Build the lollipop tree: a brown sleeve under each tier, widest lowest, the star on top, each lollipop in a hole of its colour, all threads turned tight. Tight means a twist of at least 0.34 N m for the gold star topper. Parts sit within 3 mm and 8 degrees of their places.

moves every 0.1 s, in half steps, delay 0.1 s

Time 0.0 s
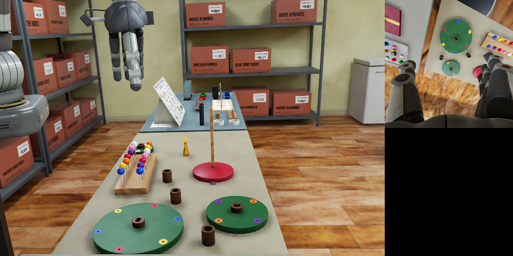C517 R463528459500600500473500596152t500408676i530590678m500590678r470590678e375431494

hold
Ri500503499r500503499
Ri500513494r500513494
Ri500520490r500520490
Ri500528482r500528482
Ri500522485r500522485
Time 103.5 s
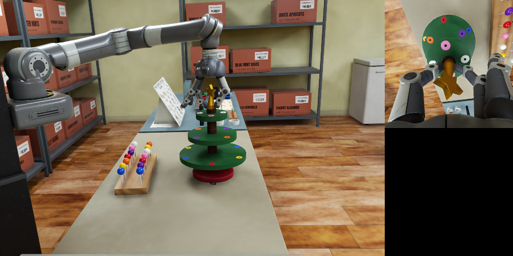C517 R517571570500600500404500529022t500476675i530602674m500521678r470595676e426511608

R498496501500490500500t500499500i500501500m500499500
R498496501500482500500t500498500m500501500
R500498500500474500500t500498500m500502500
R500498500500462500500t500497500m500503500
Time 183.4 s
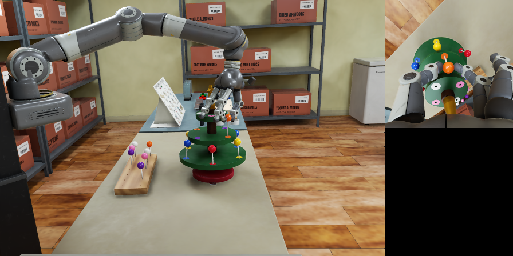C517 R532582556489598486430482431023t500474676i530600673m500521678r470611669e444495580

R500508500
hold
hold
R495500504495500496500t500504499m500494498
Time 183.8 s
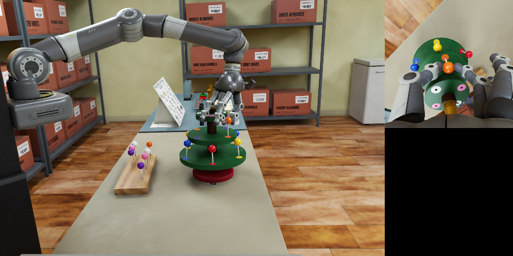C517 R532584556489598486430482431023t500474676i530600673m500521678r470611669e444496581

R494502505492500493500t500501500m500498500
R493500508494498492500t500499500m500501500
R495500504495500494500t500498500m500502500
Rt500496500m500503500
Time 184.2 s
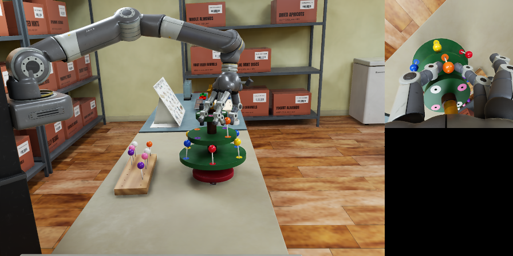C517 R531584557493598482430482431025t500474676i530600673m500522679r470611669e441494585

R500498500t500495500m500504500
R501488502t500491500i500511494m500510500r500507495
R504480502t500494500i500514492
R505478494i500515491
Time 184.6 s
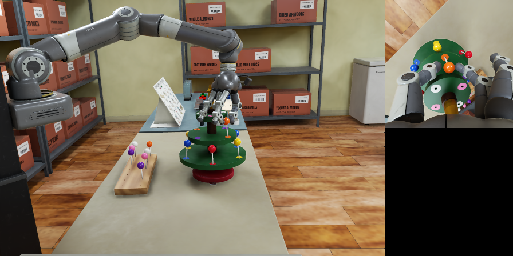C517 R531583557494598481429482431035t500469676i530602672m500527679r470611668e440494586

R504476482t500498500i500513491r500505496
R489470460i500511492r500505496
R465464441501500502500i500508493r500505496
R432470439502500503500i500505496r500505496
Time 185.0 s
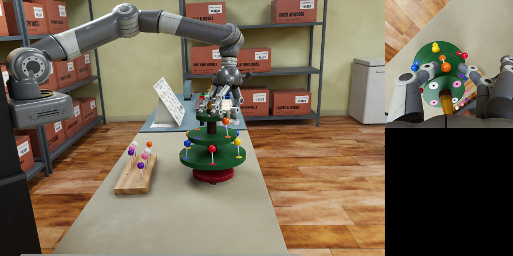C517 R530578553494598481429482431045t500465676i530620661m500533679r470617664e439490584

R407482445504500505500r500505495
R393492464504500505500r500505496e446442522
R389500477502500506500
R385508493502500506500
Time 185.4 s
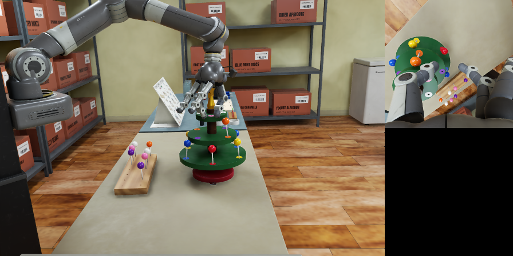C517 R512573541492598484430483431045t500464676i530625657m500533679r470620661e429476586

R386514503503500508500r500504496
R387520514503500508500r500503497
R390524527502500506500
R394526539502500506500r500504496
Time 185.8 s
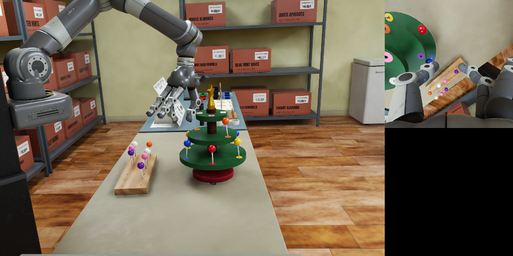C517 R486576541488598487431483430046t500464676i530625657m500533679r470622659e415465591

R397528547502500506500
R403534555503500508500
R410536560503500508500
R417538566504500505500
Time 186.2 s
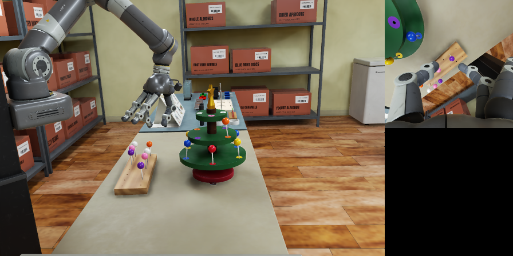C517 R463583551485598489432482429046t500464676i530625657m500533679r470622659e401460596

R421542571504502505500
R426546575505500506500
R433548577505500506500
R439554578504500505500
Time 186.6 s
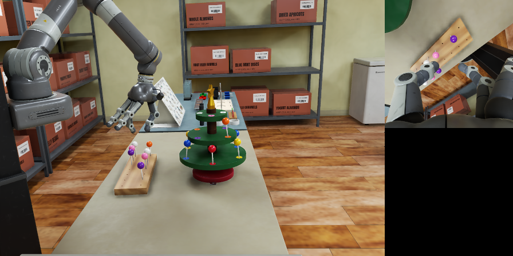C517 R445592567482598492432481429046t500464676i530625657m500533679r470622659e389460602

R445562576504500505500
R457566566505500504500
R472566552505500504500
R485552529
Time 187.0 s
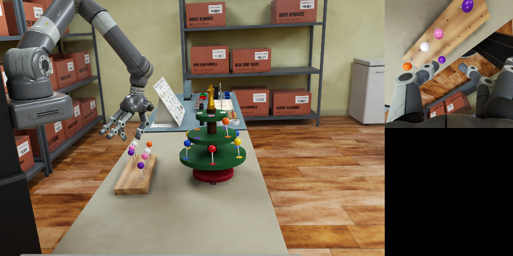C517 R433606583479597494433481429046t500464676i530625657m500533679r470622659e384467610

R494534512504500502500
R500516503
hold
hold
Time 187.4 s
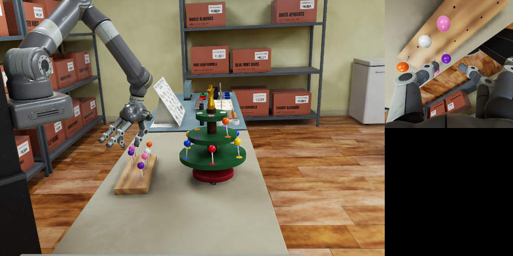C517 R431614587477597496433481428046t500464676i530625657m500533679r470622659e386472613

hold
hold
R500510500t500504500m500495500r500502498
R500522500t500505500m500494500
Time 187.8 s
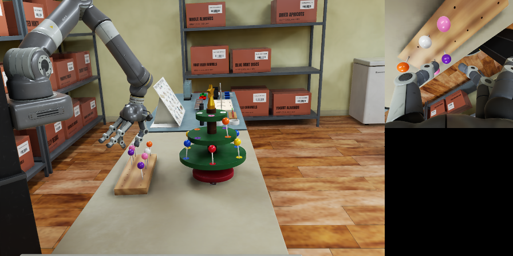C517 R431614587477597496433481428046t500464676i530625657m500533679r470622659e387472613

R500532500t500505500m500494500
R502536499t500505500m500494500r500503497
R500530500t500505500m500494500
R500520500t500505500m500494500
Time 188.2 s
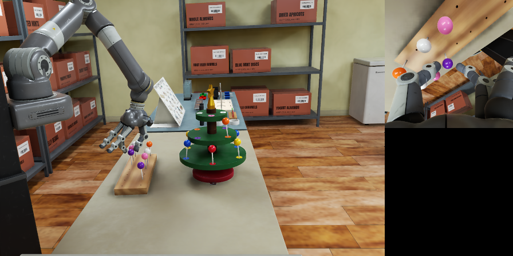C517 R431621587477597496433481428034t500469676i530625657m500527678r470621660e390477615

R500510500t500505500m500494500
Rt500505500m500494500
Rt500501500m500497499
R500496500t500503499i500498502m500493497r500502498
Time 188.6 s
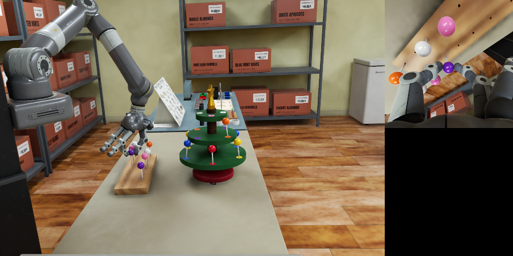C517 R431624588477597496433481428025t500474676i530625657m500522679r470621661e391479616

R502478499t500504498i500493506m500491496r500498502
R503456498t500506498i500491508m500491497r500495504
R509440498500496500500i500491507r500494504
R518432501500490500500i500493505r500494504
